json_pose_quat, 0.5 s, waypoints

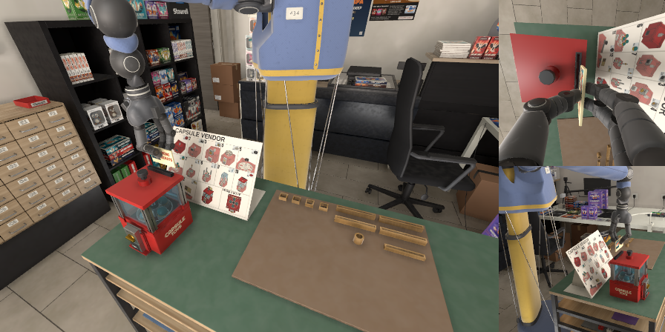R 624 -516 305, -7 4 -100, -89 44 8, 0, tips 0 -11 176, 15 10 178, -15 10 178. Base. Camera 1244 -209 650, -84 -4 -55, -3 100 -2
{"arm": {"position": [0.624, -0.516, 0.305], "rotation": [0.018, 0.527, -0.849, -0.037], "gripper": 0.000, "thumb": [0.000, -0.011, 0.176], "index": [0.015, 0.010, 0.178], "middle": [-0.015, 0.010, 0.178]}, "base": [0.000, 0.000, 0.000]}

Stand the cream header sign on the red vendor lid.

{"arm": {"position": [0.621, -0.538, 0.289], "rotation": [0.021, 0.527, -0.849, -0.034], "thumb": [0.000, 0.018, 0.159], "index": [0.015, -0.012, 0.166], "middle": [-0.015, -0.014, 0.165]}}
